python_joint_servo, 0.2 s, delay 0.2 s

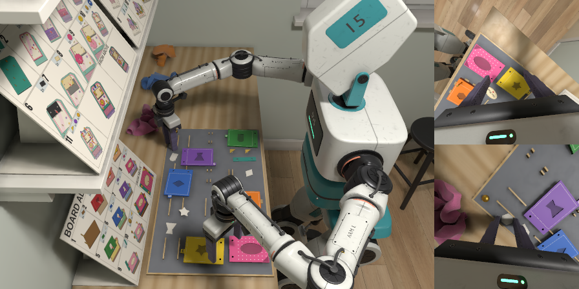R joints 88 18 -98 46 96 -85 -9, 614 -202 823, -4 0 -100, -59 81 2, 40. L joints 103 63 -102 117 96 -88 11, 400 278 893, 0 0 -100, 69 73 0, 95. Torso joints 306. Base. Camera 417 828 1863, 1 -70 -71, -100 -2 1
right.servo_j([1.541, 0.319, -1.713, 0.798, 1.672, -1.479, -0.157])
right.gripper.move(0.040)
left.servo_j([1.805, 1.091, -1.773, 2.044, 1.668, -1.530, 0.184])
left.gripper.move(0.095)
torso.move(0.306)
base.move(0.000, 0.000, 0.000)

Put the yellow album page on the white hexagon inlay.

right.servo_j([1.540, 0.318, -1.712, 0.797, 1.672, -1.478, -0.157])
right.gripper.move(0.032)
left.servo_j([1.779, 1.002, -1.818, 1.985, 1.646, -1.459, 0.820])
